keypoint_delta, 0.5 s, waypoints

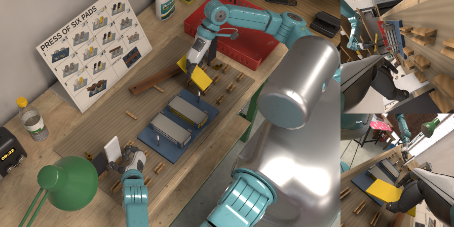R 84 1049 885, -6 100 5, -62 0 -78, 33, tips 15 13 124, 15 78 126, 6 45 64. L -165 1118 578, -69 47 55, -62 0 -78, 39, tips 15 -9 124, 15 -83 126, 7 -44 74. Base. Camera 2107, 0 83 55, 100 0 0

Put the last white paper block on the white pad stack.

R446528459560489429579488453t500512499i501488499m500499500 L500501500497498496502498503t500500500i500500500m500500500 B500500500
